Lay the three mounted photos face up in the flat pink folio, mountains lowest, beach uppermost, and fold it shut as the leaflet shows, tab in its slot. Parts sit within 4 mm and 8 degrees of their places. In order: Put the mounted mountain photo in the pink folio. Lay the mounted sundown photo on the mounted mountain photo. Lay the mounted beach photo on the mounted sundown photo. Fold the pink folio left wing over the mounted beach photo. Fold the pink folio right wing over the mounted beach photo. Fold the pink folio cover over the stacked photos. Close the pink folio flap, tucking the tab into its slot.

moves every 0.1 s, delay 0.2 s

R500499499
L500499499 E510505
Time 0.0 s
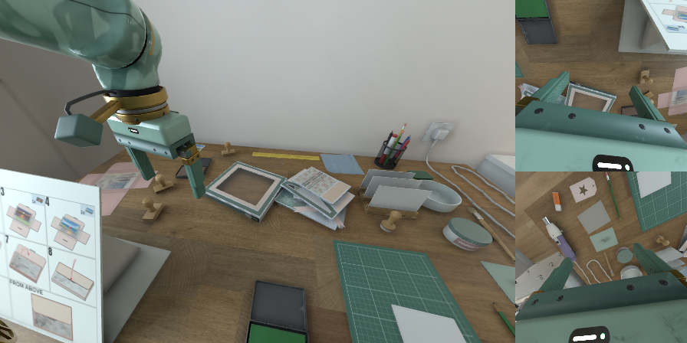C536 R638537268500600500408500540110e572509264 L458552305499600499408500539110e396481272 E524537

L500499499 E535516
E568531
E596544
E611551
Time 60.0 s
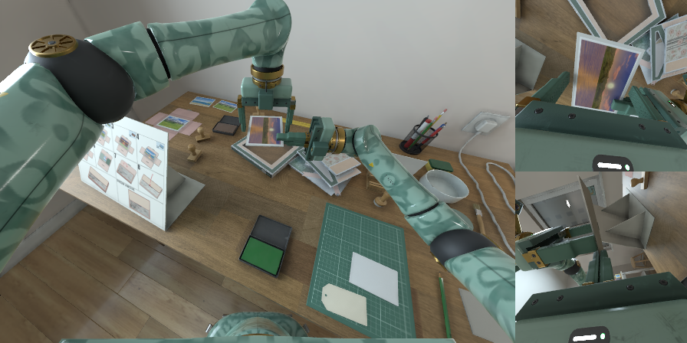C549 R509571338400500509500600500001e596586270 L502572346500600501600500493108e445521301 E500550

hold
hold
R500500499501500500527 L500499500500500500497
hold
R500499499500500500500
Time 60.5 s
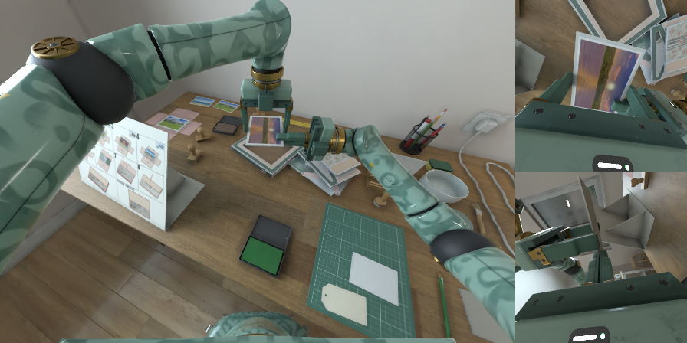C549 R509571338400500509500600500001e596586270 L502572346500600501600500493096e445521302 E500550

hold
R501499499
R506500499
R513500499
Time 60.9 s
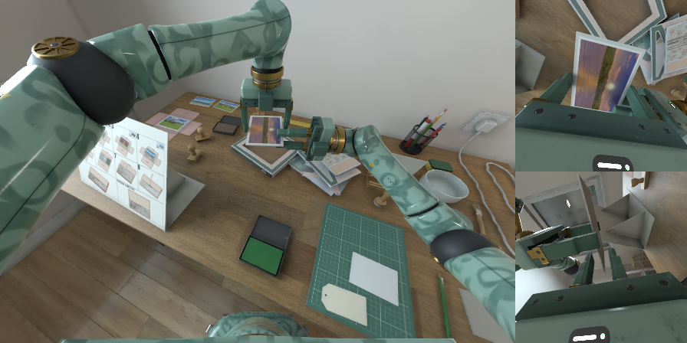C549 R509571338400500509500600500028e596587270 L502572346500600501600500493096e445521302 E500550

R523499499498502499500
R532499500494506497500e525488487 L499499499
R539499504488511493500e536479484 L495495499
R544500508483516489500e540470483 L491489500
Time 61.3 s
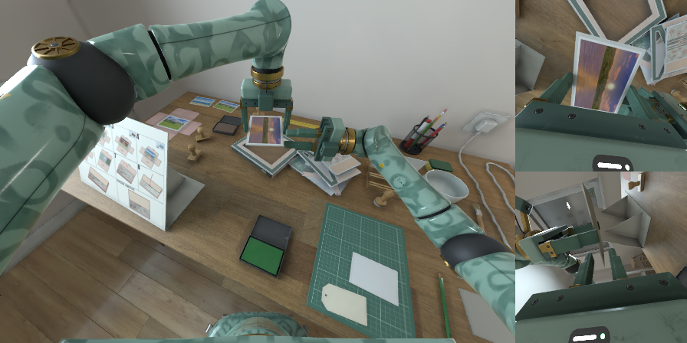C549 R517571338401502511501600497028e600586268 L502572346500600500600500493096e446521301 E500550

R547501510479520487500e541461482 L484480502
R548501510477522486500e537454484 L478474502500499500500
R549501510476522485500 L473474503500495500500
R550501510476522485500 L471477503500491500500
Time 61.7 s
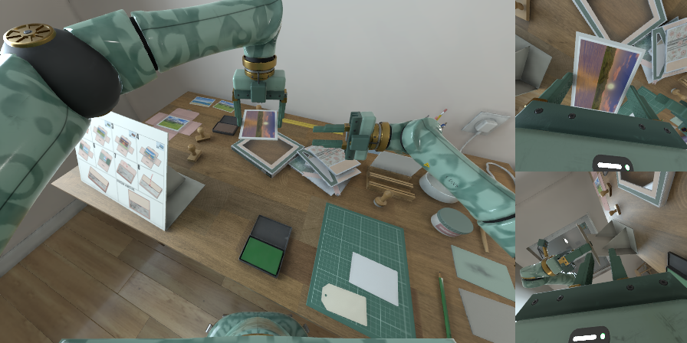C549 R534571341407520530512596473028e616573260 L498567347500600501600500493096e442519301 E500550

R551502509477523485500 L470484504499485500500
R552502508477523485500 L469489504499479500500e481487496
R554506507476523485500 L470492503500477500500e480487495
R556511507476523485500 L473493502500479500500
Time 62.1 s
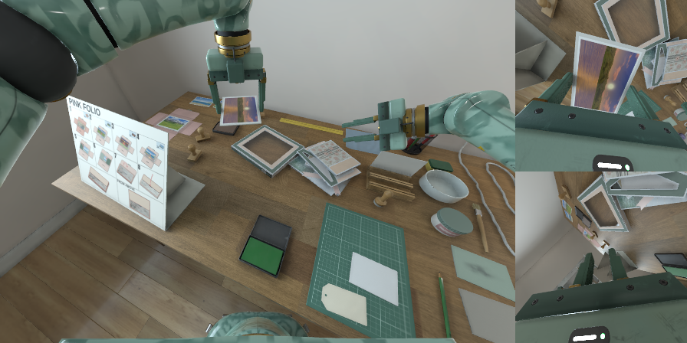C549 R556572346428553545515576436028e627554256 L486558348501600501600499508096e433513300 E500550

R559518507476523485500 L480495502499484500500
R561523506476522485500 L487497501499489501500
R561524505476522485500 L494498500
R559524505476522485500 L498499500500499500500
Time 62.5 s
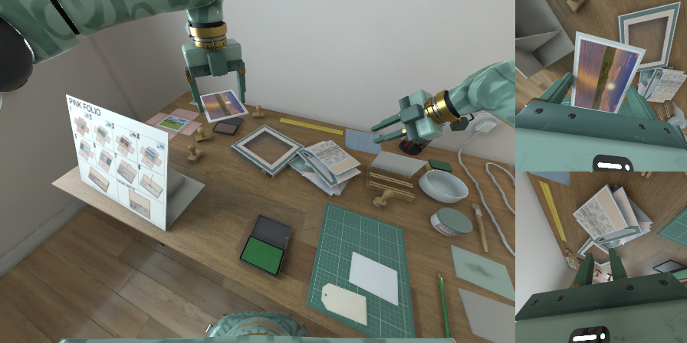C549 R585579350462584539498541409028e627547259 L474555350501600500592499540096e425509298 E500550

R556523504477521486500 L500500500
R552521503479520487500
R539515502484515489500
R524509501489509492500
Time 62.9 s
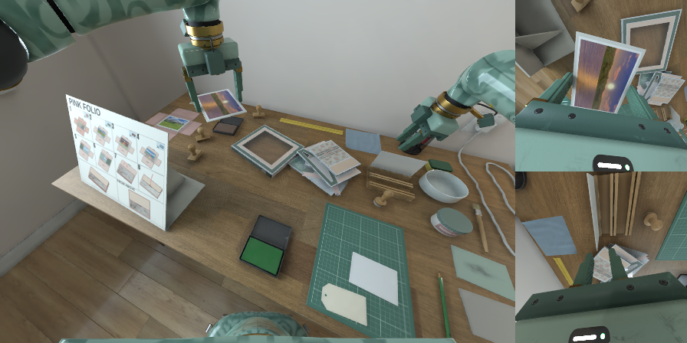C549 R612589352490599513472510405028e621544270 L473555350500600500591500542096e424508297 E500550

R511504500
hold
hold
R499501500500500500500
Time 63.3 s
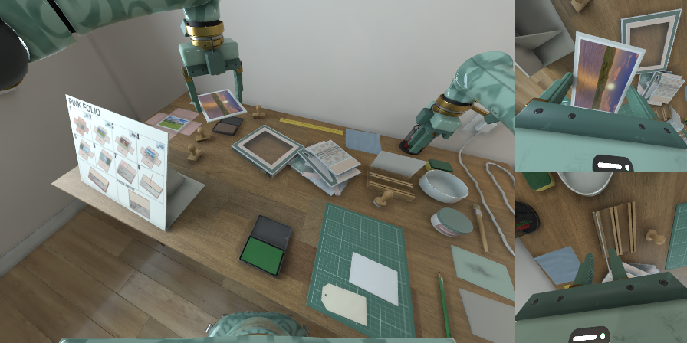C549 R621592352500600500460500408028e613543280 L473555350500600500591500542096e424508297 E500550

hold
R496502500
R491505501501500499500
R486509503502500499500
